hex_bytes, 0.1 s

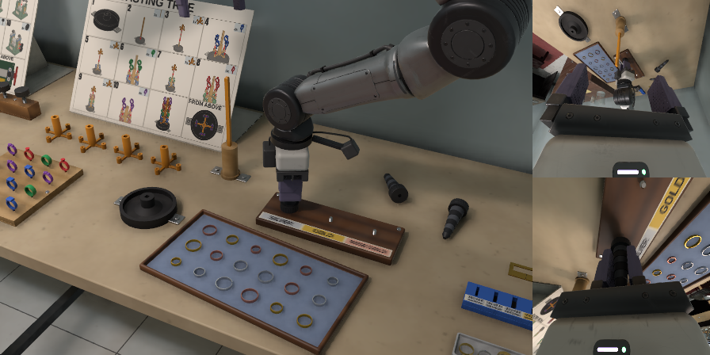R 44 609 834, 0 100 0, 3 0 -100, 20. L -98 350 1042, 10 96 -25, 92 0 38, 94. Base. Camera 670, 0 57 82, 100 0 0

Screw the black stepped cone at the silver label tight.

7FC8018037FF7FEA86FFF800800800800800800000800800800
